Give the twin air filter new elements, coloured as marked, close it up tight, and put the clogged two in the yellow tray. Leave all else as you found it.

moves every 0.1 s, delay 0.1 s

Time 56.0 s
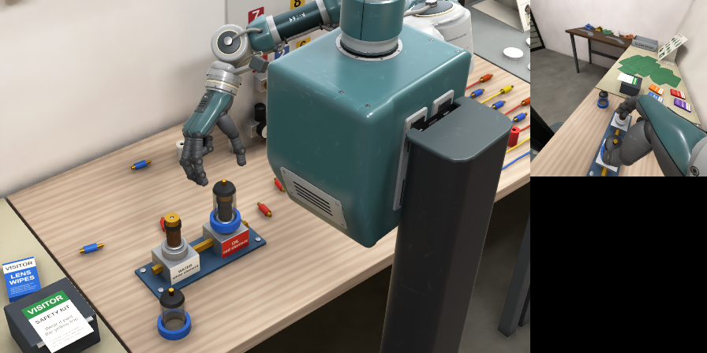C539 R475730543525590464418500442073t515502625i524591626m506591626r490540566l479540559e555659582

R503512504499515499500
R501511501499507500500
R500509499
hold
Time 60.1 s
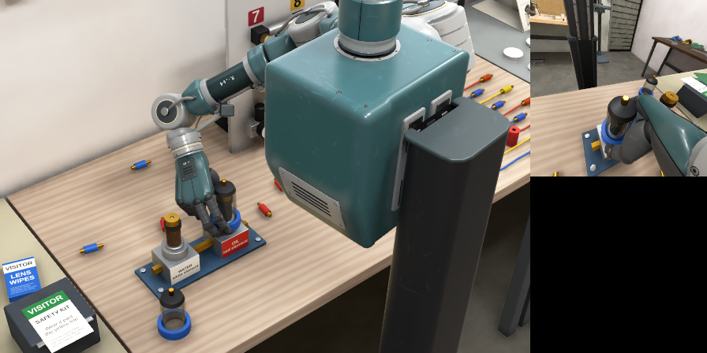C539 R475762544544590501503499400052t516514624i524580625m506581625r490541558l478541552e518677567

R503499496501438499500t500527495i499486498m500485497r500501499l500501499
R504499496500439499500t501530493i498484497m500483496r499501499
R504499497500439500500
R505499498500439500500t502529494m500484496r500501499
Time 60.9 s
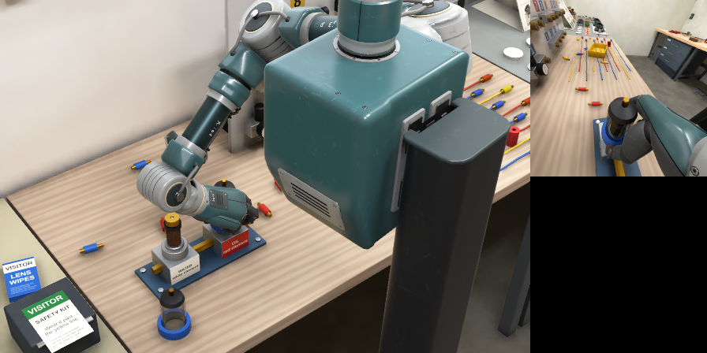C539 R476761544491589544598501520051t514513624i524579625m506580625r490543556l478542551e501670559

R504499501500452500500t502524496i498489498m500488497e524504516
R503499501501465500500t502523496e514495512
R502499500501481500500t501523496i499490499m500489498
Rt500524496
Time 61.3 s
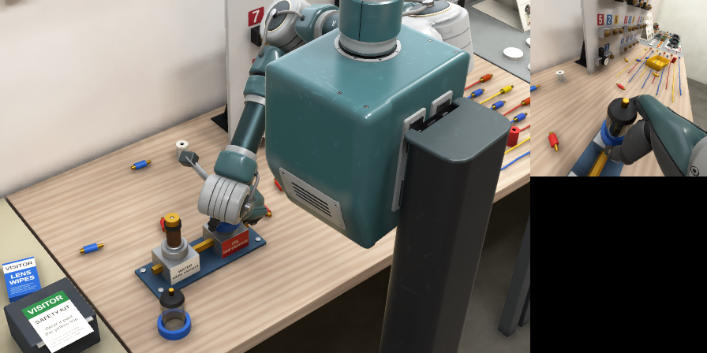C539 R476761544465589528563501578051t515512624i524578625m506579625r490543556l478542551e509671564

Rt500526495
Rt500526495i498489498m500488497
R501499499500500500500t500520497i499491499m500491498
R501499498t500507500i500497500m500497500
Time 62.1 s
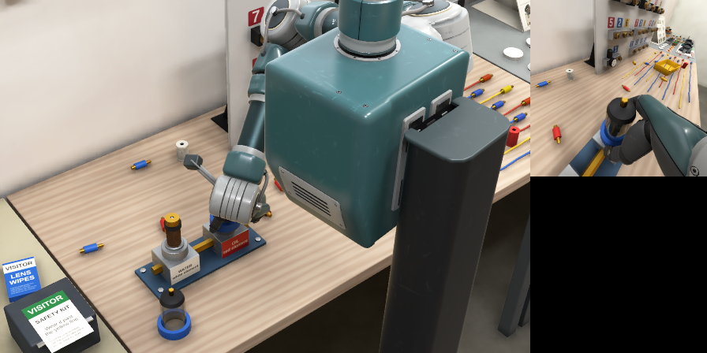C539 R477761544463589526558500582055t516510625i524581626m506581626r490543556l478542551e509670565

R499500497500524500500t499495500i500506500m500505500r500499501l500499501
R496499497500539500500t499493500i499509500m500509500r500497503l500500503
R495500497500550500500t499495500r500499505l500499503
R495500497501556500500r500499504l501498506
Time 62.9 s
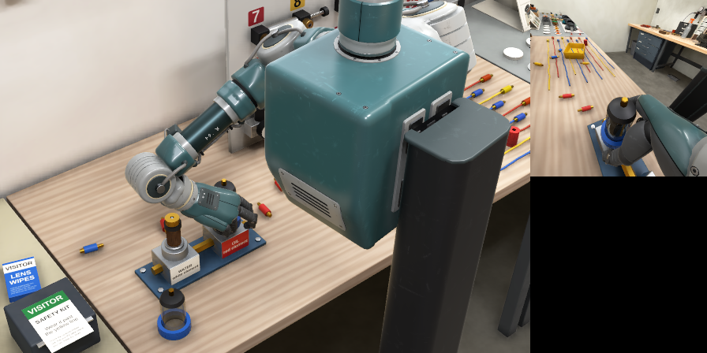C539 R476761544512589544596500473072t515503625i524590626m506590626r490540565l478540558e507681558

R497500502500557500500r500500501l501499502
R498500503500557500500
R498500504500557500500m500499500
R499500504501556500500
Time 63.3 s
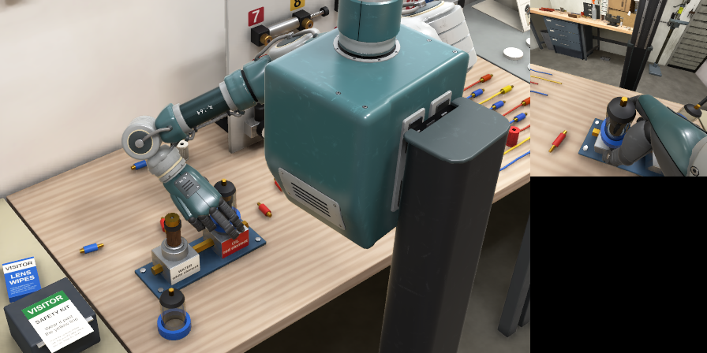C539 R475761544540589521546500411072t515503625i524590626m506590626r490540566l479539559e512685559

R500500504501556501500
R501500503501557501500
R503500503501557501500
R503500502500557500500
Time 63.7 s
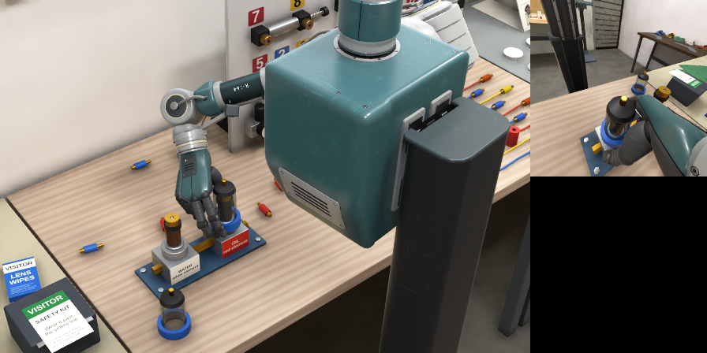C539 R475761545543589485468500405071t515503625i524590626m506590626r490540566l479539560e530688566

R504500501500555501500
R503499500501546501500
R503499499501534501500
R501499498500518501500
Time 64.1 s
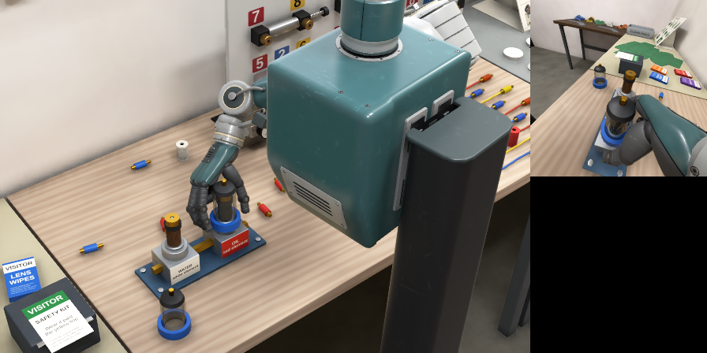C539 R476761546523589461414500449071t515503625i524590626m506590626r490540566l479539560e556688570

hold
R499499498500501500500
R500500498
hold
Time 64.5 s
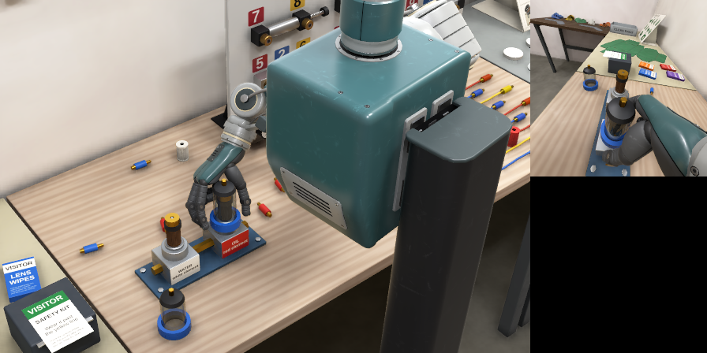C539 R475761545519589458409500459071t515503625i524590626m506590626r490540566l479539560e562688570

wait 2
Rt500504500i500496500m500495500
Rt500510500i500490500m500489500
Rt500511500i500490500m500488500
Rt500510500i500490500m500495500
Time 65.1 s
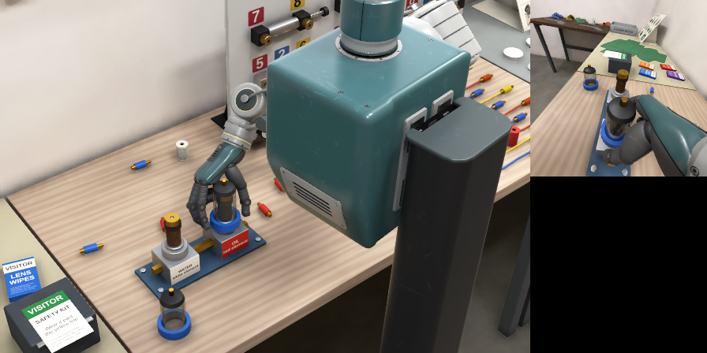C539 R476761545519589458409500459064t515507625i524586626m506585626r490540566l479539560e562688570

Rt500498500i500496500
R500500499501498500500t500506499i500497499m500495498
R500500498500488500500t502525496i499489498m500486496r500500497l500500498
R499500498500476500500t503541489i498481496m500479493
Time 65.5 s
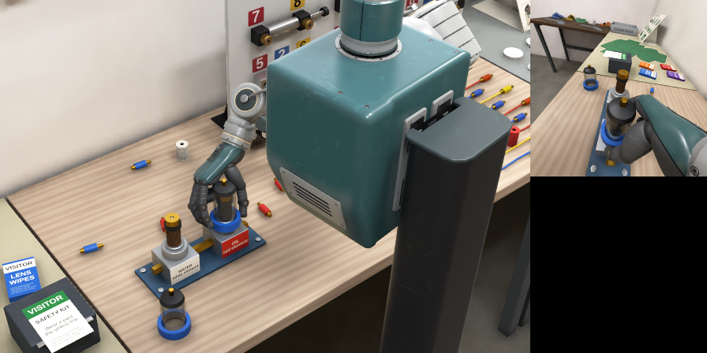C539 R475761545519589459409500458055t515511625i524580626m506581626r490540566l479539560e562688570

R498500497500461500500t504543487i498478496m499477493l501500497
R497499495500450500500t503542487i498476495m499476493r500500497l501501497
R498499494500444500500t503539489i498478496m500477494
R499499494500442500500t502535491i498480497m500480495r500500497l500500498
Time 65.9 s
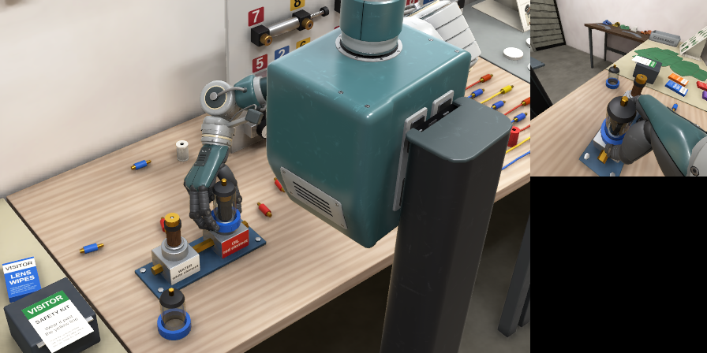C539 R475761545536589473440500420050t516514624i524580625m505579625r491540563l479539557e544689569

R500499494501442500500t501529493i499484497m500484496r500500497l500500498
R501499495501442500500t500523496i499488498m500487497l500500498
R502499495500442500500t499518497i499490499m501489498r499500497l500501498
R503499495500442499500t499514498i499492499m501491498l500501498
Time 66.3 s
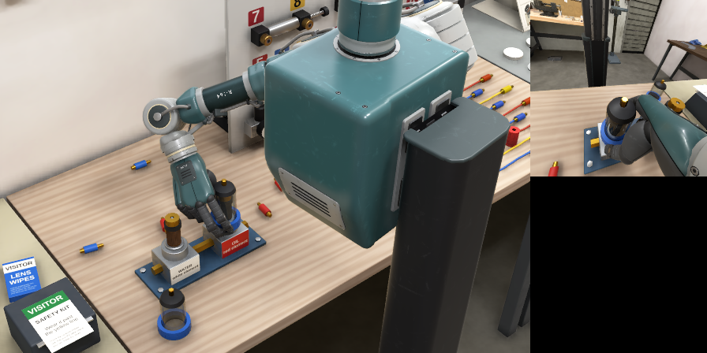C539 R475761544544590508517500401051t516513625i524579625m506579625r491540559l479540554e520686562

R503499496500443499500t499513498i500493499r500501498
R504499496500443500500t500516498i500492499m500490498r500501499
R504499497500443500500t501523496i499488498m500486496r500502499l500501499
R505499498500443500500t502529495i498485498m500484496
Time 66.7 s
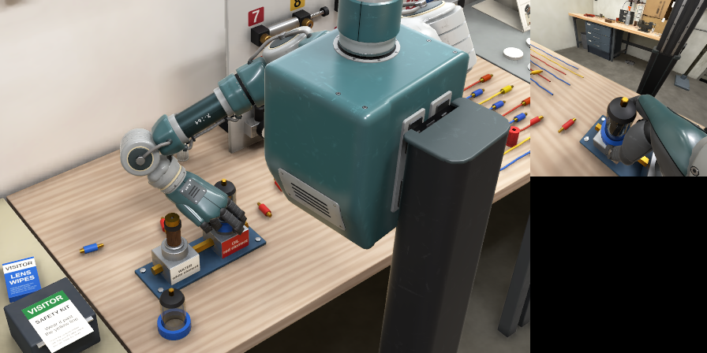C539 R476761544525589538584500445052t514512624i524580625m506580626r490541557l479541552e509683558

R505499498500443500500t503530494m500483496
R505499499500443500500i499485498r500501499
R505499500500443499500t503529494
R505499501500445499500t502528495i499486498m500484496
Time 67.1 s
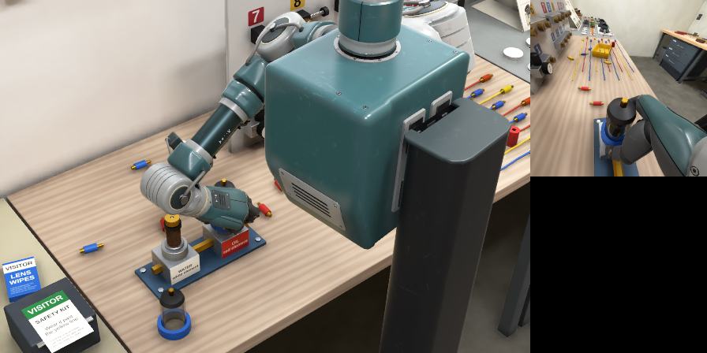C539 R476761544489589544597501524051t514513624i524579625m506579626r490542556l478542551e507677560

R504499500500455499500e508486513
R503499500500467500500t501526495i499488498m500487496e512493512
R502499498500482500500t501524496i499489499m500488497
R501499498t500522496i499490498m500489497
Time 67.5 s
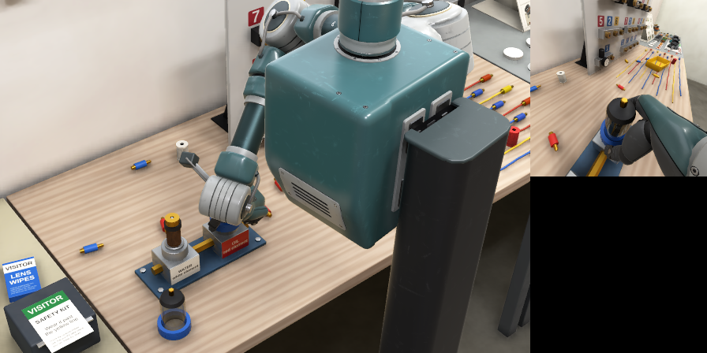C539 R477761544465589528563500578051t516512625i524578625m506578626r490543556l478542551e509671565

Ri499490499
Rt499521497
Rt499516498i499493499m500492498
Rt500505500i500497500m500497500
Rt500499500i500501500m500501500
R500499498t500499500i500501500m500501500
R500500498500503500500t500499500i500502500m500502500
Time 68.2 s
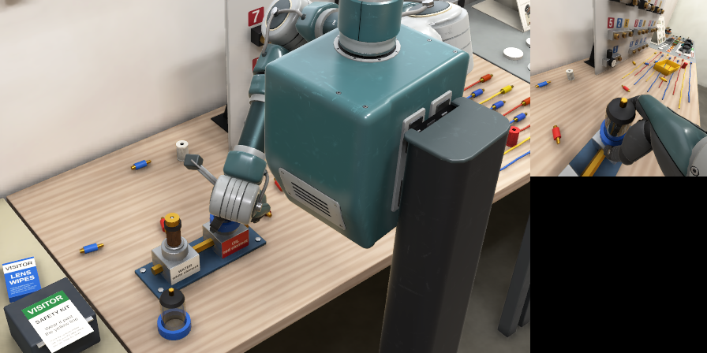C539 R477761544463589526558500582054t516510625i524579626m507579626r490543556l478542551e509671565

R499500498500512500500t500498500i500502500m500502500
R498499497500523500500t499495500i500506500m500506500r500499501l500499501
R496499497500538500500t499492500i499509500m500509500r500497503l500500503
R495500497500550500500t499495500r500498506l500499503
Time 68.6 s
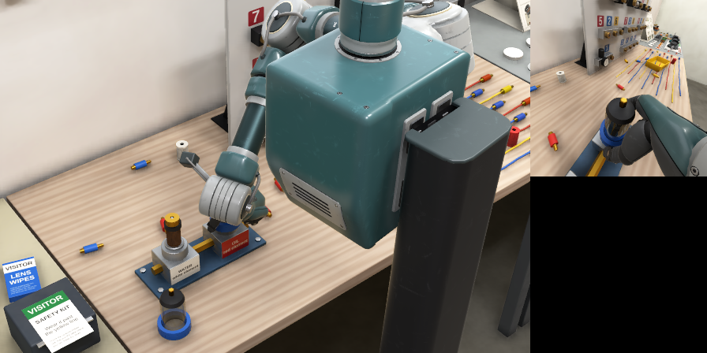C539 R477761544468589532570500571059t516508625i525583626m507582626r490542556l478542551e509673564

R495500497501557500500r500499504l501498506
R496500498501557500500i500501500r500500503e495512488
R496500499500557500500t500501500r500500502e495506492
R495499501500557501500r500500502l500500502
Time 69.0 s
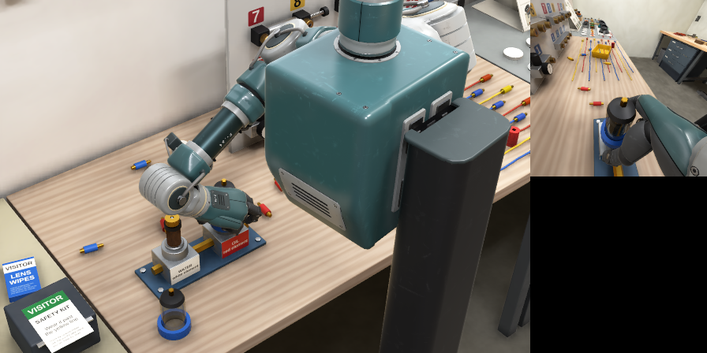C539 R476761544494589545599500513072t515503625i524590626m507590626r490540561l478540556e508681558

R496500501500557500500r500500502l500500502
R497500502500557500500r500500502
R498500503501557500500r500500502
R498500504501556501500r500500502
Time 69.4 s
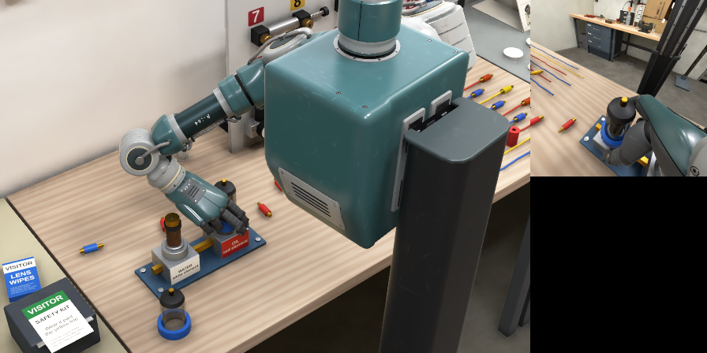C539 R475761544532589532571499429071t515504625i524590626m507590626r490540564l479539559e510685558

R499500504501556501500
R500500503500557500500
R501500503500557500500
R502500503501557501500
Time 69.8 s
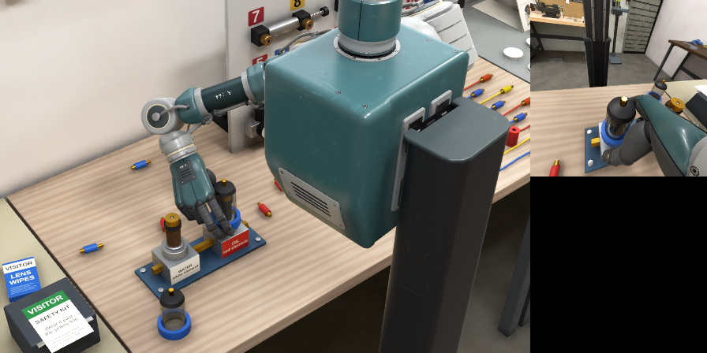C539 R475761545546589499498500400071t515504625i524590626m507590626r490540566l479539560e524687564

R503500502501557501500
R504499501501555501500
R504499500500546500500
R503499499500534501500
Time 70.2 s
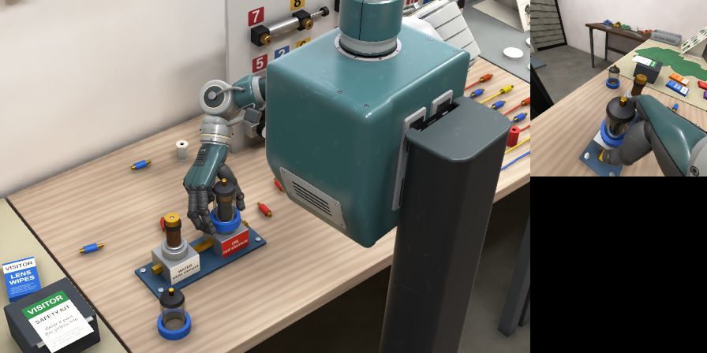C539 R475761545531589467426500432071t515504625i524590626m507590626r490540566l479539560e551689569

R501500498500518501500
hold
R499500498
hold
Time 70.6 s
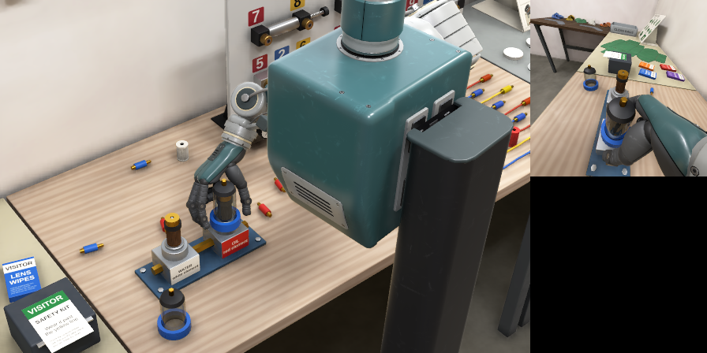C539 R476761546519589458409500459071t515504625i524590626m507590626r490540566l479539560e562688569

hold
hold
R501500498
R501500498
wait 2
